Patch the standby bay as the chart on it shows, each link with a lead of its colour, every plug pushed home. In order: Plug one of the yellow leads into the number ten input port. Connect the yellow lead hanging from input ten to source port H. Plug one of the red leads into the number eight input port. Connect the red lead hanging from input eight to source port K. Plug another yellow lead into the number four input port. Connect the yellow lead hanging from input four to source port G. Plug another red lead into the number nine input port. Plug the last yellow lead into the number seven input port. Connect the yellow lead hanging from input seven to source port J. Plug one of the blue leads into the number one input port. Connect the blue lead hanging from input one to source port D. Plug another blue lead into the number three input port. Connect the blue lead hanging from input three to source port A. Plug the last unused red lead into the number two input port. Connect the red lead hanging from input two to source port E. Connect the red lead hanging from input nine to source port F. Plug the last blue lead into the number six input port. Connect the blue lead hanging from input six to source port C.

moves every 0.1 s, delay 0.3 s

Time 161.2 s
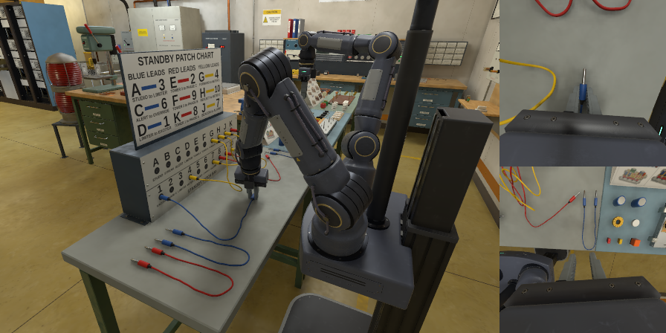C526 R563559556500600500530500595026e619506502 L507632465507596526597500475012e513515399

L478455498500472500500
L473459498500470500500
L470463498500470500500
L471466497500470500500
L471468497500470501500
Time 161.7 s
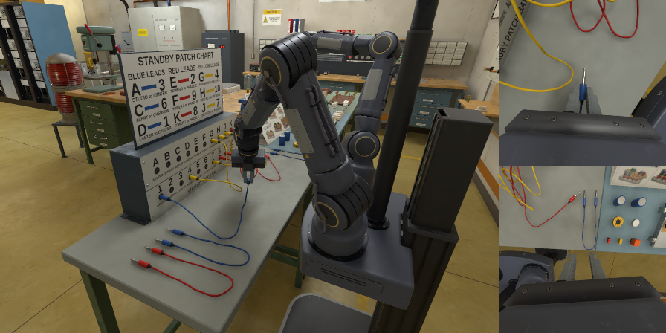C526 R563559556500600500530500595026e619506502 L499611464498596527600500510012e525507390

L470469498500470501500
L466469498500470500500
L463472499500470500500
L460484502500472500500
L460496506500474500500
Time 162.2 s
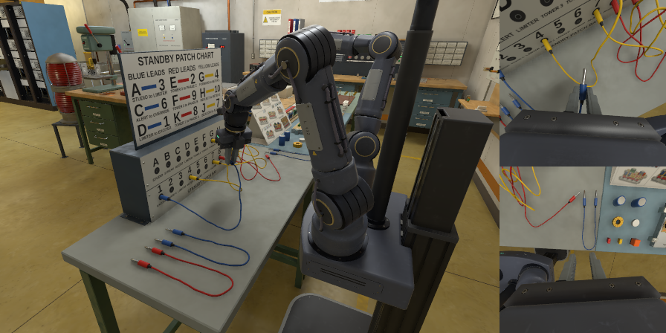C526 R563559556500600500530500595026e619506502 L483593464483596522579500562012e530505390

L467508507500482501500
L479514506500491501500
L489512504
L494507502500499500500
L497504501
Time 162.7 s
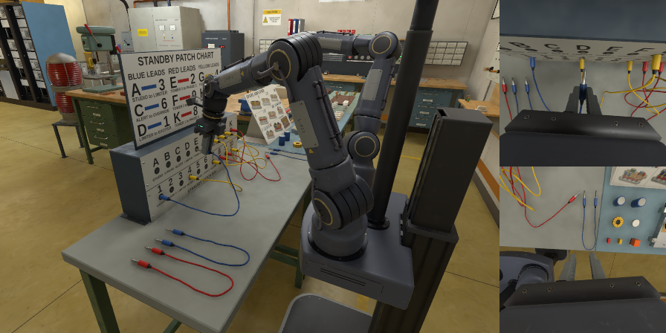C526 R563559557500600500530500595026e619506502 L463590466476596512546500589012e525509403

L498502500
hold
hold
hold
L501499499
